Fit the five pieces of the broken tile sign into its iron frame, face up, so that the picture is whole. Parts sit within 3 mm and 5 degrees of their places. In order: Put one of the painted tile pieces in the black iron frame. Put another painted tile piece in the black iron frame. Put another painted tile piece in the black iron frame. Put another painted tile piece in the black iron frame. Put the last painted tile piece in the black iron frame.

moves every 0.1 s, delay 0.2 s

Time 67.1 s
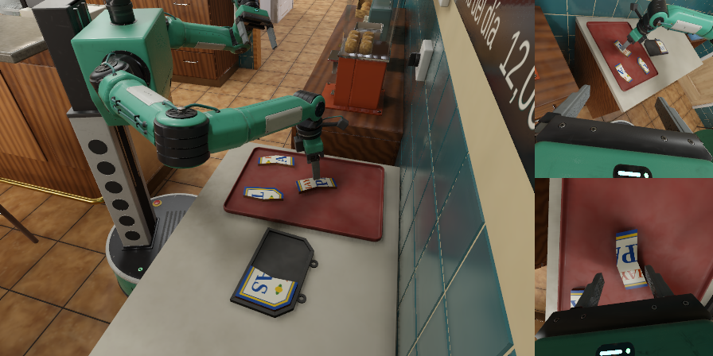C540 R536661457515599501514499401069e459591392 L495602548525563427422468446110e466630654

hold
R500499500
hold
R499499500
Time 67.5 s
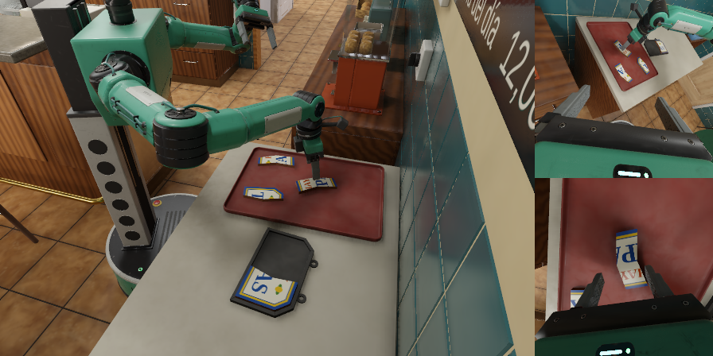C540 R536661457515599501514499401069e459591392 L495602548526563427422468446110e466630654

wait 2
R502507499500500500485
R505515498500499500500
R506519498
R506518499
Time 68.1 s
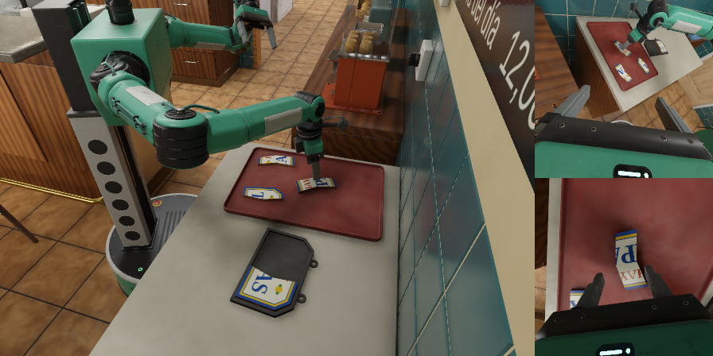C540 R537663457515599502514499401054e460592393 L495602548526563427422468446110e466630654

R503515500500499499500
R501510500
R500505501
R500501501
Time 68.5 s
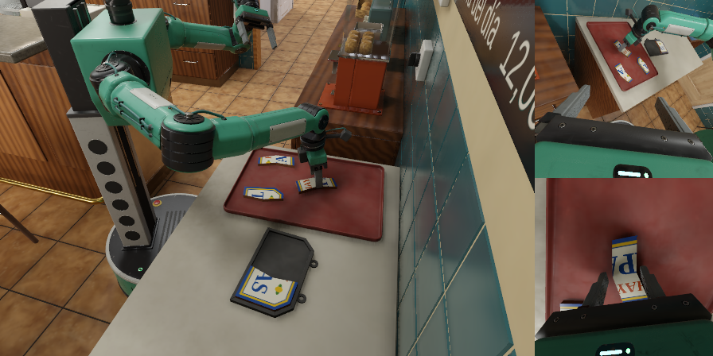C540 R539671456515599502516499401054e461595394 L495602548525563427422468446110e466630654

hold
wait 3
R498498500
hold
hold
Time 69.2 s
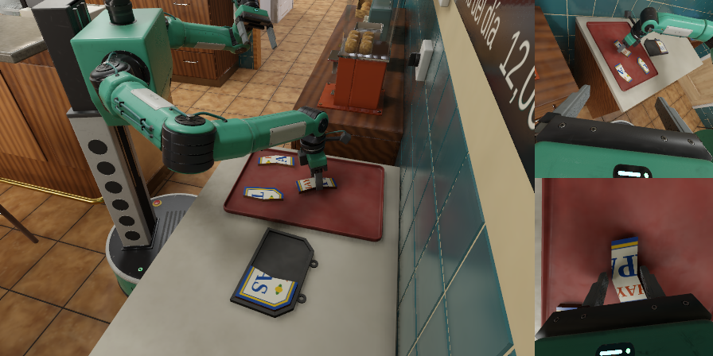C540 R539672456516599502516499401054e462595394 L495602548526563427422468446110e466630654

hold
R499499501500500500460
R499499501500500500460
R499499501500500500460
R499499501500500500490
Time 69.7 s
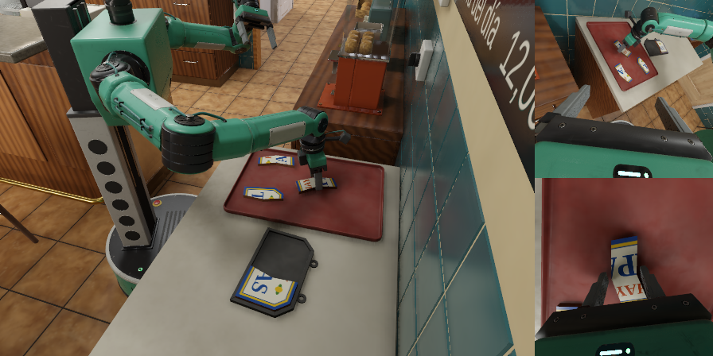C540 R539672456516599502516500401044e462595394 L495602548525563427422468446110e466630654

R499496501500500500490
R499490501500500500490e502495502
R499483499e499491500
R498478496
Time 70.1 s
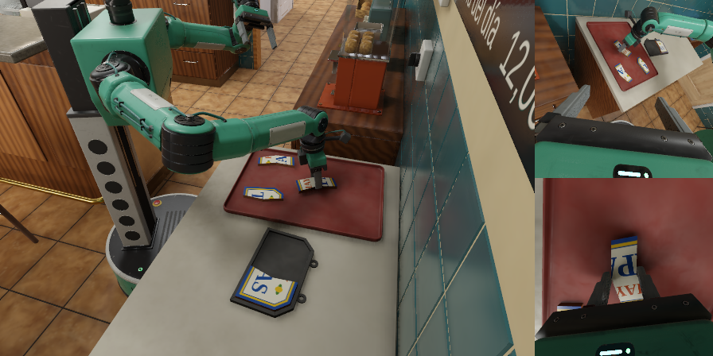C540 R539670456516599502516500401043e461594394 L495602548525563427422468446110e466630654

R497481496500500500490
R498489498500500500490
R499496500500500500490
hold
